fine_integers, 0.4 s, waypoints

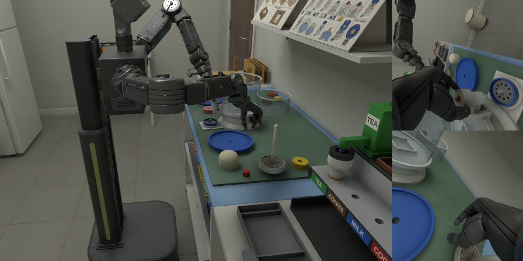R 502 -257 130, 0 0 -100, 95 32 0, 9, tips 13 24 105, 13 55 105, 6 36 62, -8 34 55, -18 34 49. L 419 24 148, 47 -10 -88, 20 98 -1, 20, tips 14 -16 104, 13 -60 105, 5 -37 53, -8 -34 48, -18 -34 44. Base. Camera 173 -1239 603, 12 89 -43, 99 -13 -1
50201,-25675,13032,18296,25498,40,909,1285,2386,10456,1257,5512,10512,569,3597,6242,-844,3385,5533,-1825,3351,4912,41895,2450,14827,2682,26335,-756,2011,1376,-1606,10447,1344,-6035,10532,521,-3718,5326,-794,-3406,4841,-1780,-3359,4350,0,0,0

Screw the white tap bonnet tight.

50222,-25695,13020,18292,25495,26,942,1286,2328,10457,1251,5494,10507,565,3605,6261,-848,3382,5518,-1807,3352,4918,41903,2560,14763,5321,26078,-1249,450,1186,-3053,10158,1403,-4789,10218,521,-3741,5302,-894,-3506,4741,-1787,-3491,4245,-1,-3,0
